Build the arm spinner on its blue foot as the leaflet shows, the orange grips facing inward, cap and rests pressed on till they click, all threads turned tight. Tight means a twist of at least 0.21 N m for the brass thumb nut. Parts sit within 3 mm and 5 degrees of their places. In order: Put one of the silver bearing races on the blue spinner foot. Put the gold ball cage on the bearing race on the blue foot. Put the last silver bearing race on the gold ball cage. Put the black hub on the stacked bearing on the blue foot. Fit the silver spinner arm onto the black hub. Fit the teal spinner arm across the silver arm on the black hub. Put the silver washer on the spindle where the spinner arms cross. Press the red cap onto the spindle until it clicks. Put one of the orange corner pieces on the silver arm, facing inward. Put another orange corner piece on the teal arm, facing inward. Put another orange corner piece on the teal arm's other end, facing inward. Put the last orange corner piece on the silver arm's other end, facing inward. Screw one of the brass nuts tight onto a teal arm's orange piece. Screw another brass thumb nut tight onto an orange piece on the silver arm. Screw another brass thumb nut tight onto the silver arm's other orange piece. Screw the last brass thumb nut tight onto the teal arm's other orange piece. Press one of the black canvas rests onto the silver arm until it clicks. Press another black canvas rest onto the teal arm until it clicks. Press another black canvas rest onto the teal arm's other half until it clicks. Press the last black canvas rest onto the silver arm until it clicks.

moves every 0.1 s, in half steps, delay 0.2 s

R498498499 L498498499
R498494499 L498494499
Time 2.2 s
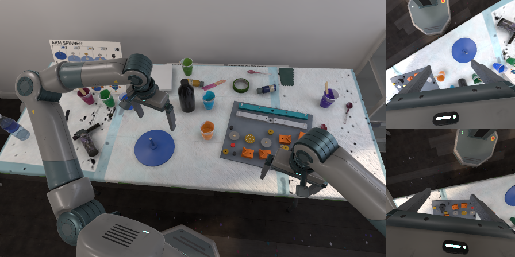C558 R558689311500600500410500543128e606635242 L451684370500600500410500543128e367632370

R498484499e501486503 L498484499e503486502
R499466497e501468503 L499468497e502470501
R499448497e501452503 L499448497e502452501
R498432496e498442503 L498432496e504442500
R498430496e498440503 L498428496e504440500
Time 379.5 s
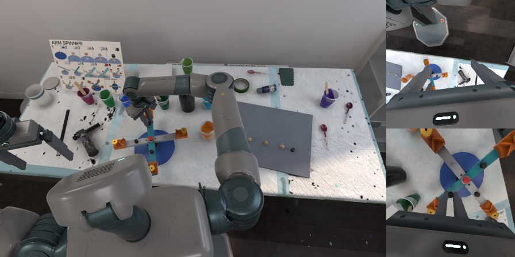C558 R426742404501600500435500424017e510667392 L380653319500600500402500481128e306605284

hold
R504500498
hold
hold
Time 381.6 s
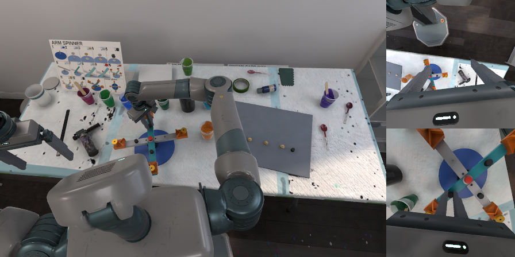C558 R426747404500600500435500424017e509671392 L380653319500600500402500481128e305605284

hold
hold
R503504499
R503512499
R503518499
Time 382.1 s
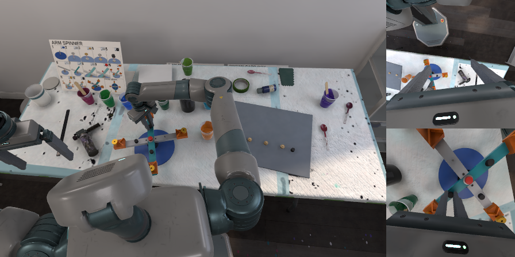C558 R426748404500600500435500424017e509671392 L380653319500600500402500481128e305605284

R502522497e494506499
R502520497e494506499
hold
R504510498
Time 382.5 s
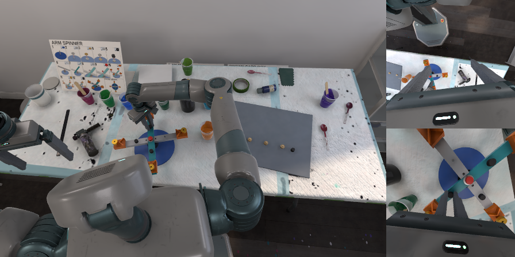C558 R425749405500600500435500424017e509672392 L380653319500600500402500481128e305605284

R504502498
R504494498
R504488498
hold
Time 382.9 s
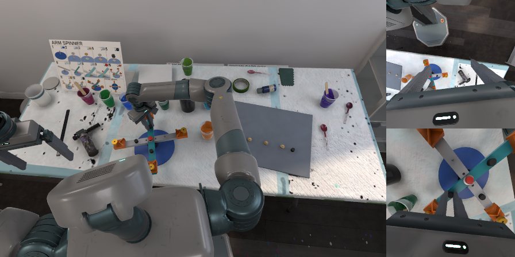C558 R425749405500600500435500424017e509671392 L380654319500600500402500481128e305606284

R504490498
hold
hold
hold
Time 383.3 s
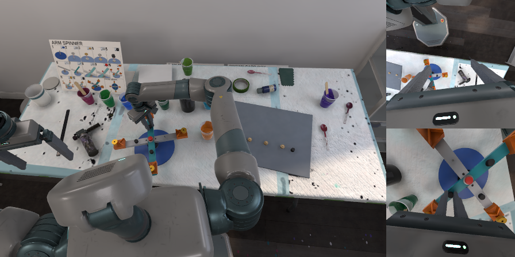C558 R426748404500600500435500424017e509671392 L380653319500600500402500481128e305605284

hold
hold
R501498498
R501500498500500500513
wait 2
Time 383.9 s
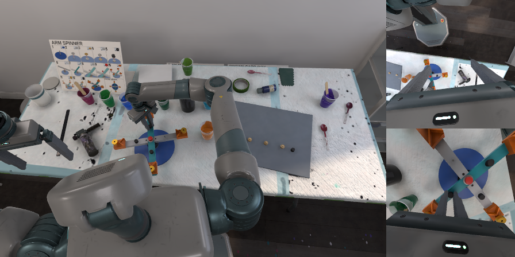C558 R426748404500600500435500424018e509671392 L380653319500600500402500481128e305605284

hold
R503498499
R503486499
R505470499
R514448497
R532430493
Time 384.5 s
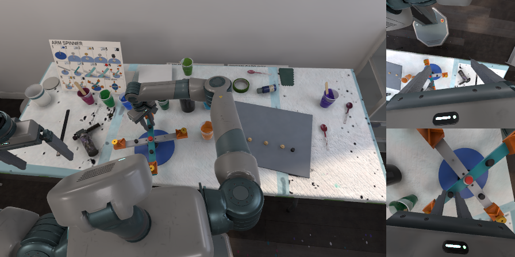C558 R426748405500600500435500424030e509670392 L380653319500600500402500481128e305605284

R571424486
R613430481e609460504
R647446476e646466496
R667464473e660476485
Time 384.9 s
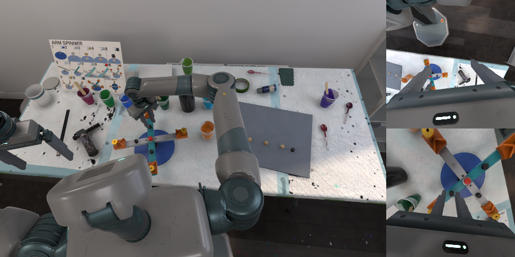C558 R431738404500600501435500424030e518664393 L380653319500600500402500481128e305605284

R676480470e667486473
R678490471e670494461
R681496470e670494449
R681500470e669492438
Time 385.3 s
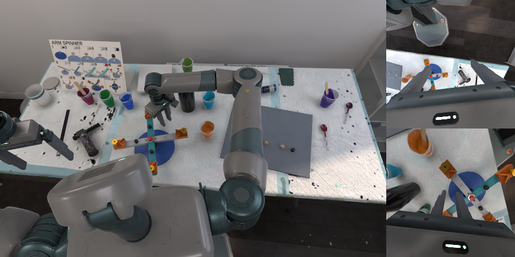C558 R452732401500600501435500424030e537661392 L380653319500600500402500481128e305605284

R682500468
R682500468
R681500470
R679500469
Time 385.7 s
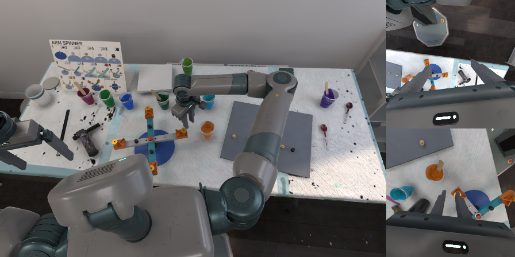C558 R483732396500600501435500424030e570660380 L380653319500600500402500481128e305606284

R679500469
R679498469
R678498471e626484363
R676498470e614476358
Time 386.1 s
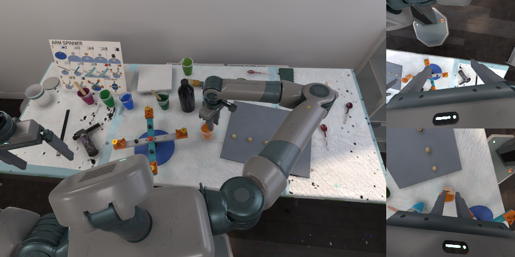C558 R511732392500600501435500424030e594659362 L380653319500600500402500481128e305606284

R676498470
R676500470
R676498470
R678498471
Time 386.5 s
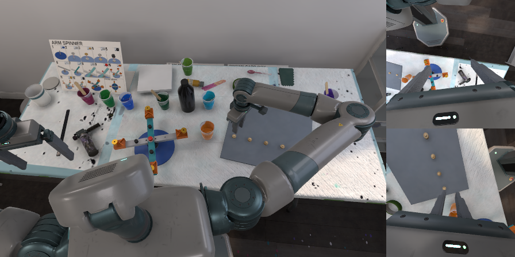C558 R538732388500600500435500424030e611655339 L380653319500600500402500481128e305606284

R679500469
R676504470
R673518470
R668536472
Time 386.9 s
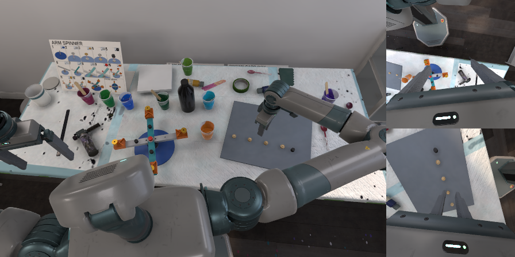C558 R565732384499600500435500424030e621653317 L380653319500600500402500481128e305606284

R651566473
R625592477
R592608482
R560614489
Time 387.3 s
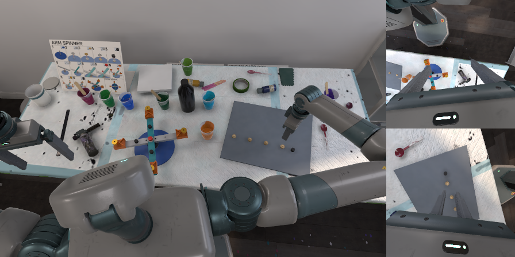C558 R591739380499600500435499424030e624651304 L380653319500600500402500481128e305606284

R532604493
R515590495
R505568496
R500548496
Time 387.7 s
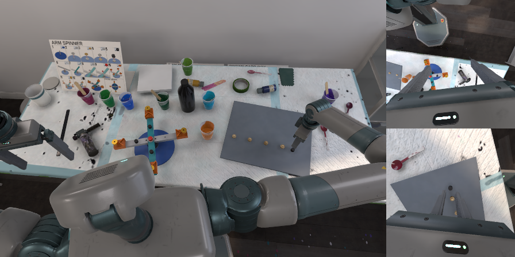C558 R600754379500600500435499424030e624652305 L380653319500600500402500481128e305606284

R499528497
hold
hold
hold
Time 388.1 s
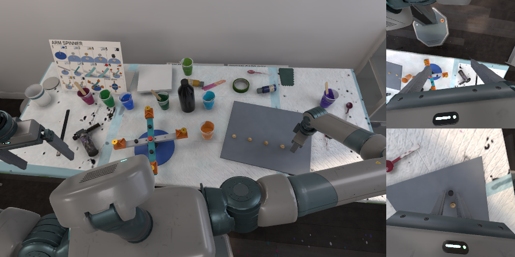C558 R601764378500600500435500424030e623654308 L380653319500600500402500481128e305606284

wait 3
R497496498
R496496500
hold
hold
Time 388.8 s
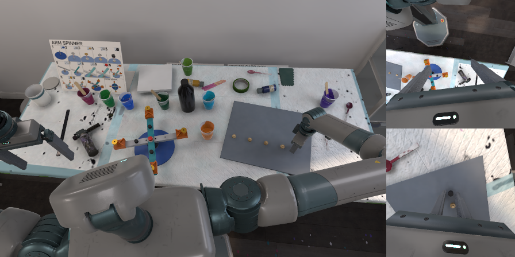C558 R601764378500600500435500424030e623654308 L380653319500600500402500481128e305606284

R497498498
hold
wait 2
R499508497
R499518497
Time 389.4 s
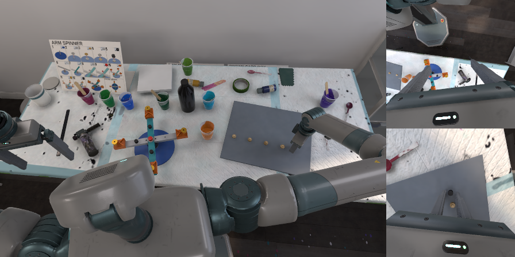C558 R600764379500600500435500424030e623654309 L380653319500600500402500481128e305606284

R499524497
R499524497
hold
R500506500
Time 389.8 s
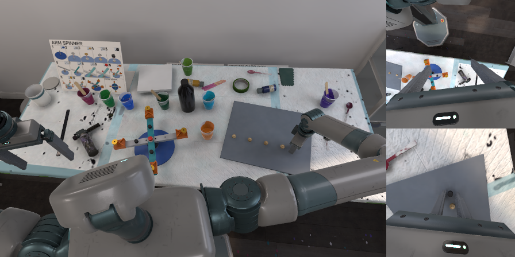C558 R600767378500600500435500424030e623654310 L380653319500600500402500481128e305606284

hold
hold
hold
R498498499500500500470
hold
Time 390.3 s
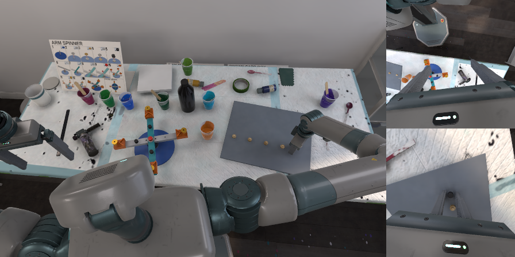C558 R600769379500600500435500424030e622655311 L380653319500600500402500481128e305606284

hold
R499498497
R499490497
R499478497
R498456499
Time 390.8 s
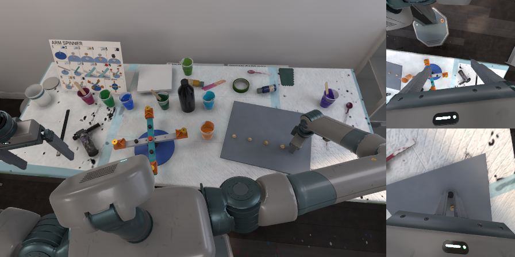C558 R600769378500600500435500424017e622655311 L380653319500600500402500481128e305606284

R497430498
R487398499
R472368500e508486458 Le499500502
R445354502
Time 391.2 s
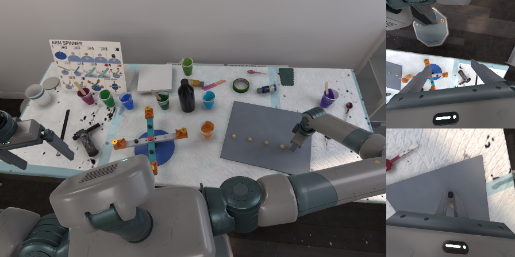C558 R600760379500600500435500424017e623653307 L380653319500600500402500481128e305606284

R414356505
R379378507
R352410507
R333444510
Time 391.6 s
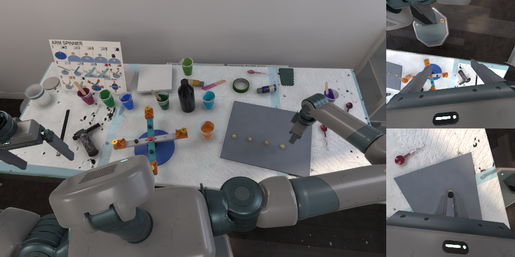C558 R589739380500600501435501424017e624651304 L380653319500600500402500481128e305606285

R321470512
R316486512
R314494511e449518644
R314496511e435516652
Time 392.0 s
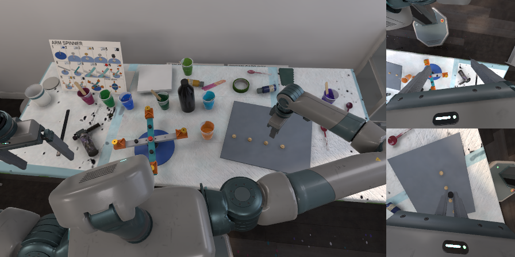C558 R563732382501600500435501424017e620653320 L380653319500600500402500481128e305606285

R314498511
R316498512
R316498512
R316498512
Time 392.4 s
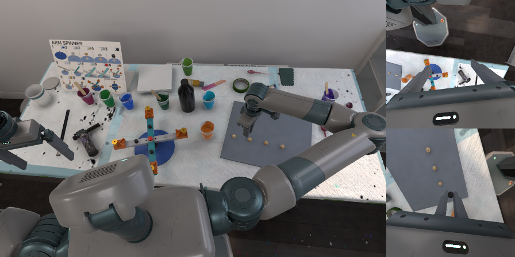C558 R535732384501600500435500424017e609656344 L380653319500600500402500481128e305606285

R314498511e363514649
R314498511
R314498511
R316498512
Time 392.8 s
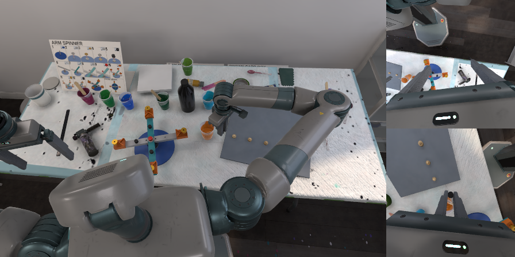C558 R506732386501600500435500424017e588659367 L380653319500600500402500481128e305605284

R316498512
R319500511e328510586
R322504510
R334514509
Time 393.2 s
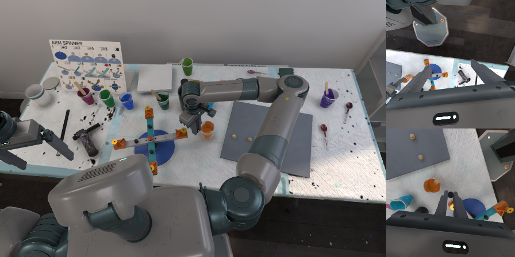C558 R478732388501600499435500424017e562661384 L380653319500600500402500481128e305605284

R350524509
R378536506
R408548506
R440550504
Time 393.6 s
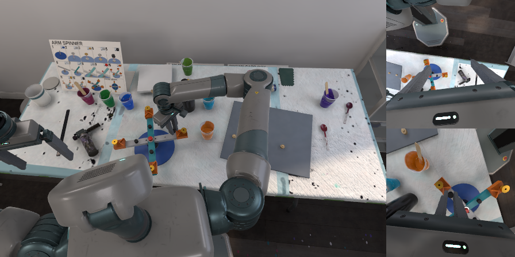C558 R453735389501600500435500424017e538664391 L380653319500600500402500481128e305606284

R467548501
R486534501
R497522498
hold
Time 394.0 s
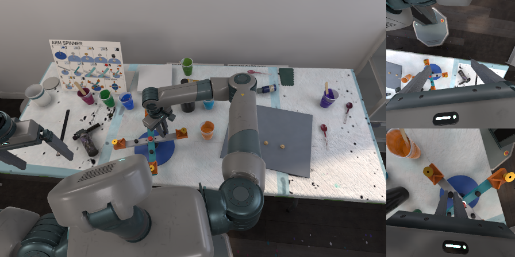C558 R446742390500600500435500424017e530668392 L380653319500600500402500481128e305606284

hold
hold
hold
hold
hold
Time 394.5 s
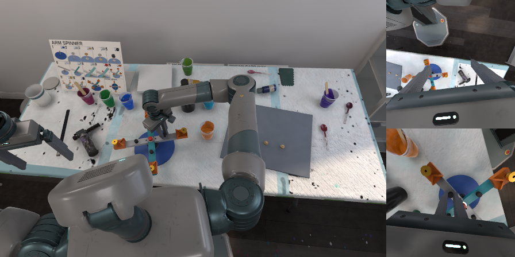C558 R445744390500600500435500424017e530670392 L380653319500600500402500481128e305606284

R505498499
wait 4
R503504499
R503508499
R504514500
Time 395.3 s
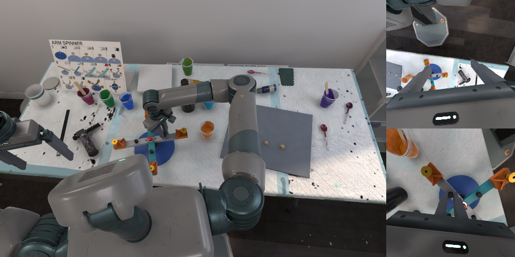C558 R446744390500600500435500424017e530670392 L380653319500600500402500481128e305606284

R503516499
R503516499
R503514499
R503510499
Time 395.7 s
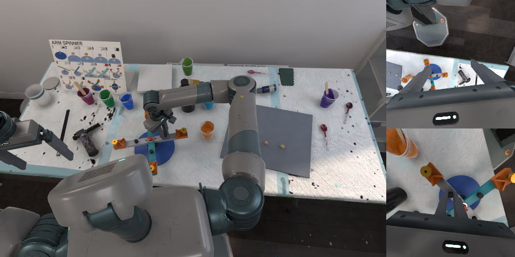C558 R446746390500600500435500424017e530671391 L380653319500600500402500481128e305606284

hold
hold
hold
hold
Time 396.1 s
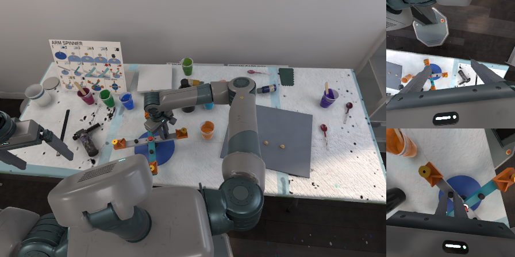C558 R446748390500600500435500424017e530672391 L380653319500600500402500481128e305606284

R503506499
R503512499e496502500
R501520498
R501524498
R502524497
hold
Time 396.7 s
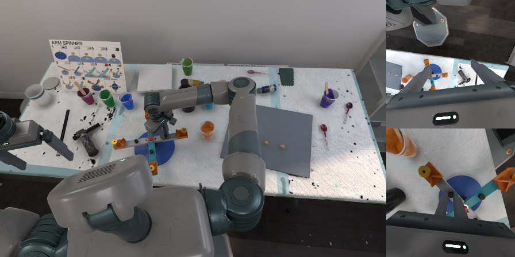C558 R446749390500600500435500424017e530672391 L380653318500600500402500481128e305606284

R502510497
R502502497
R502494497
R502488497
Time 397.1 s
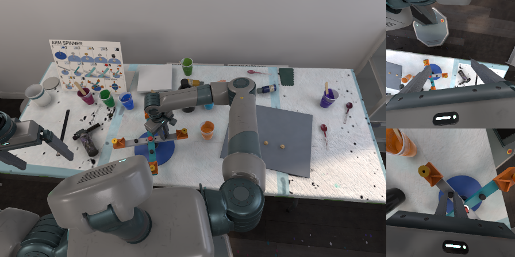C558 R446749390500600500435500424017e530672391 L380653319500600500402500481128e305606285

hold
R504490498
hold
hold
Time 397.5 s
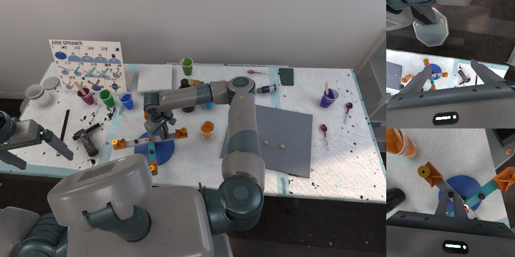C558 R445748390500600500435500424017e530672391 L380653319500600500402500481128e305606284

hold
R503496499
R503498499500500500513
hold
hold
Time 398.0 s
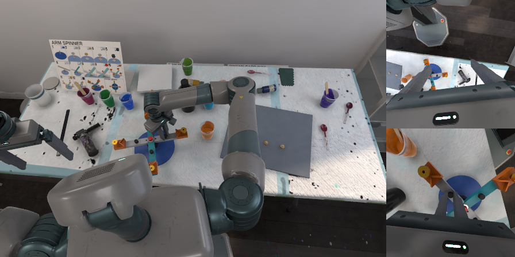C558 R446748390500600500435500424019e530672391 L380653319500600500402500481128e305605284

hold
R501498498
R501488498
R502474497
R500454496
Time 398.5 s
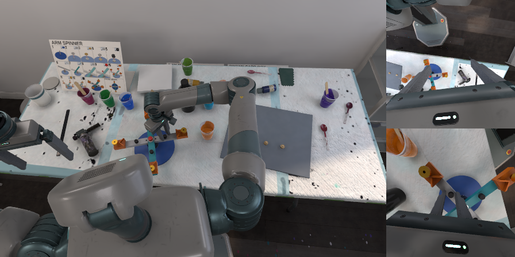C558 R446748390500600500435500424030e530672391 L380653319500600500402500481128e305606284

R496434495500500500540
R485408491500500500540
R468386483500500500540e470430512
R451378473500500500530
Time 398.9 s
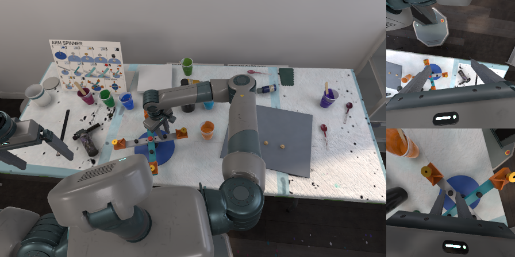C558 R445741390500600500435500424063e530667392 L380653319500600500402500481128e305606284

R436380467
R437396465
R440414467
R454436475
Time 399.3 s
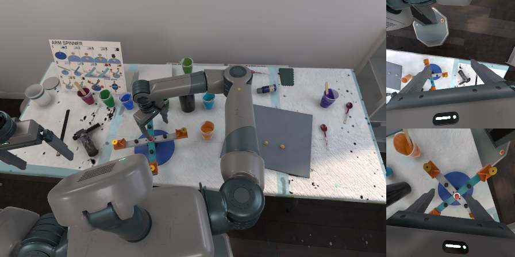C558 R438723386500600500435500424100e521656394 L380653319500600500402500481128e305605284

R467454481
hold
R492486493
hold
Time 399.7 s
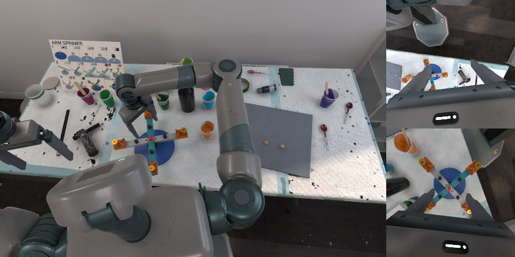C558 R431714383500600500435500424100e515651394 L380653319500600500402500481128e305605284

hold
hold
hold
hold
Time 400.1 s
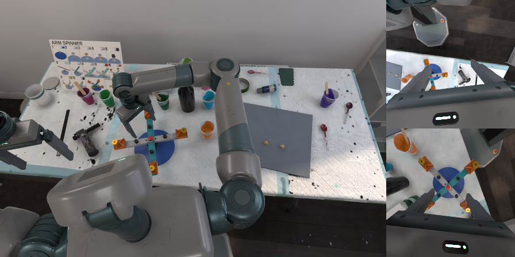C558 R430713382500600500435500424100e513650394 L380653319500600500402500481128e305605284

hold
hold
hold
hold
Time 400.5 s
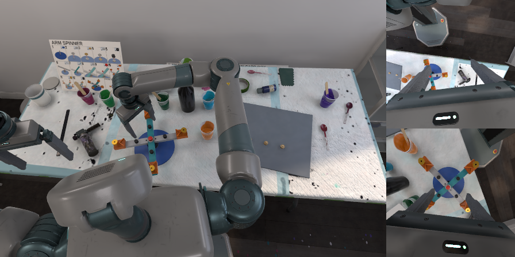C558 R429713382500600500435500424100e513650394 L380653319500600500402500481128e305605284

hold
hold
hold
hold
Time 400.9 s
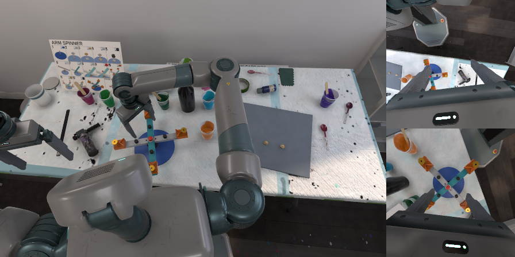C558 R429713382500600500435500424100e513650394 L380653319500600500402500481128e305605284

done
